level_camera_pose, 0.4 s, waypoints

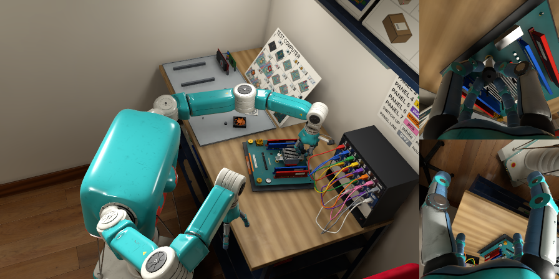R 103 1085 642, 0 100 -1, -5 1 100, 126, tips 0 -73 123, 72 0 123, 0 72 123, -72 0 123. L 463 1232 1090, -1 100 0, 23 0 -97, 25, tips 0 19 123, 19 0 123, 0 -19 123, -19 0 123. Base. Camera 1326, 4 73 68, 100 -5 0
R526771411500600499495501600126t500500500i500500500m500500500r500500500 L616808523499600500523500403025t500500500i500500500m500500500r500500500 B500500500

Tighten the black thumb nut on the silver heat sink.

L616808523500600500591500459025
